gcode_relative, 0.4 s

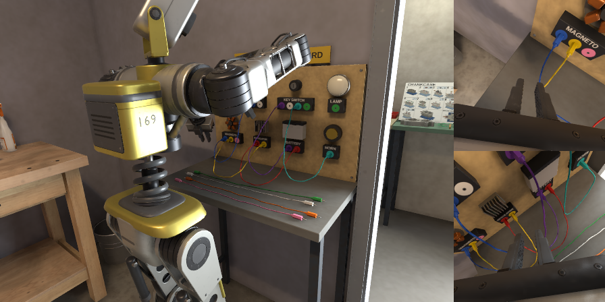R 480 24 271, 54 -16 -82, -39 -92 -8, 21. L 470 269 142, 52 22 -83, 38 -92 -1, 21. Base. Camera -417 -600 461, 73 62 -29, 63 -77 -5

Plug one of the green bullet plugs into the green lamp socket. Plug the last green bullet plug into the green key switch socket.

T1 G91 G1 X-35.4 Y-71.3 Z-54.2 A-1.7 B0.6 C-16.5 S20.5
T2 G91 G1 X-45.3 Y-5.8 Z-12.9 A0.1 B0.0 C16.7 S20.5
